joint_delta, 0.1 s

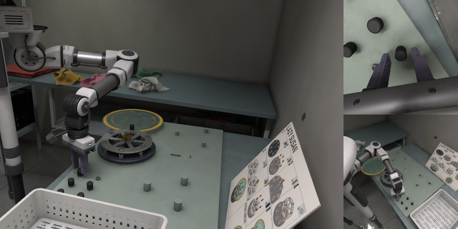R joints 16 88 106 131 102 79 13, 293 -347 47, 0 0 -100, -32 95 0, 35. Torso joints 635. Base. Camera 39 -1178 579, 56 74 -36, 81 -58 7

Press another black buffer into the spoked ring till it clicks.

R502493514495514493500500 B500500500
